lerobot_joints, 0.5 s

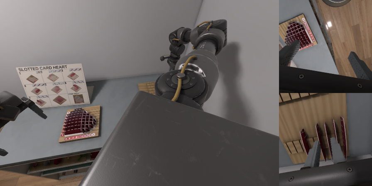R joints 80 103 -107 68 -66 12 -159, 153 -806 152, -1 1 -100, 59 -81 -1, 24. L joints 135 -11 -122 95 -44 40 -159, 454 -56 394, 0 0 -100, 0 100 0, 110. Torso joints 857. Base. Head -66 49. Camera 82 -72 730, 27 -60 -75, -91 -41 0
{"right_j1.pos": 79.6, "right_j2.pos": 102.8, "right_j3.pos": -106.8, "right_j4.pos": 67.5, "right_j5.pos": -66.2, "right_j6.pos": 12.2, "right_j7.pos": -159.1, "right_grip.pos": 22, "left_j1.pos": 134.7, "left_j2.pos": -11.4, "left_j3.pos": -121.5, "left_j4.pos": 94.9, "left_j5.pos": -44.3, "left_j6.pos": 40.2, "left_j7.pos": -159.4, "left_grip.pos": 100, "t1.pos": 857.4, "forward.pos": 0.0, "left.pos": 0.0, "turn_left.pos": 0.0, "pan.pos": -65.5, "tilt.pos": 49.0}

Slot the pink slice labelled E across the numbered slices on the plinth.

{"right_j1.pos": 78.0, "right_j2.pos": 101.4, "right_j3.pos": -107.6, "right_j4.pos": 61.7, "right_j5.pos": -65.5, "right_j6.pos": 15.3, "right_j7.pos": -161.3, "right_grip.pos": 22, "left_j1.pos": 134.7, "left_j2.pos": -11.4, "left_j3.pos": -121.5, "left_j4.pos": 94.9, "left_j5.pos": -44.3, "left_j6.pos": 40.3, "left_j7.pos": -159.4, "left_grip.pos": 100, "t1.pos": 857.4, "forward.pos": 0.1, "left.pos": 0.0, "turn_left.pos": 0.0, "pan.pos": -65.5, "tilt.pos": 49.0}
